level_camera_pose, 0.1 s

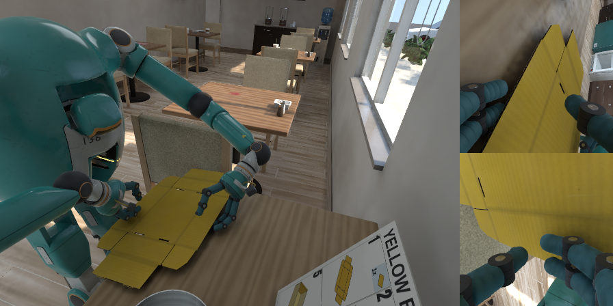R -242 521 614, 28 70 66, -29 71 -64, 12, tips 0 -16 145, 12 11 146, -12 14 146. L -26 506 550, -57 52 -63, -61 -79 -10, 50, tips 0 34 146, 12 -33 146, -12 -33 146. Base. Camera 553, 3 48 87, 100 -6 0
R440630403528570566471571436012t500500500i500500500m500500500 L493627388443552437439421490050t500500500i500500500m500500500 B500500500

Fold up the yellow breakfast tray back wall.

R448627400523575562472566430006t500503500i500499500m500497500 Lm500499500
